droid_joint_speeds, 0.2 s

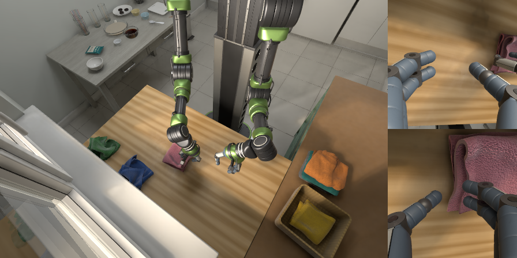R joints -32 22 70 29 -79 111, 518 91 858, 3 -15 -99, 15 -98 15, 27, tips 0 -22 146, 12 21 147, -12 21 146. L joints 26 3 108 58 -106 90, 497 281 966, 24 -20 -95, 15 -96 24, 44, tips 0 31 146, 12 -30 147, -12 -30 147. Torso joints 708. Base. Camera 820 407 1833, -40 -35 -85, -57 82 -7

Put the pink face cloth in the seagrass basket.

[0.10, -0.14, 0.34, 0.08, -0.10, -0.02, 0.77, 0.000, -0.006, 0.000, 0.000, 0.000, 0.000, 0.000, 0.000, 0.000, 0.00, 0.00, 0.00, 0.00, 0.00, 0.00, 0.65, 0.000, 0.000, 0.000, 0.000, 0.000, 0.000, 0.000, 0.000, 0.000, 0.000, 0.000, 0.000, 0.00]
